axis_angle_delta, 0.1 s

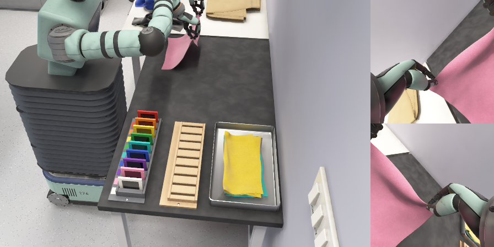R 522 29 148, 0 0 -100, 100 -3 0, 0, tips 14 41 102, 14 52 104, 6 37 53. L 527 224 150, 0 0 -100, -100 2 0, 0, tips 14 -44 102, 14 -56 105, 6 -38 53. Base. Camera 621 -1311 973, -7 71 -70, 100 9 0

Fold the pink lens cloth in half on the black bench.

right position: 0.1 -0.1 2.5; rotation: -0.11 0.11 0.99 0.5; thumb: 0.1 1.1 -0.4; index: 0.1 -1.2 -0.4; middle: 0.0 0.0 0.0
left position: 0.0 -0.1 2.5; rotation: 0.04 0.98 0.21 0.1; gripper: 0.0; thumb: 0.0 -0.3 -0.2; index: 0.1 0.6 -0.2; middle: 0.0 0.1 0.0
base: 0.0 0.0 0.0
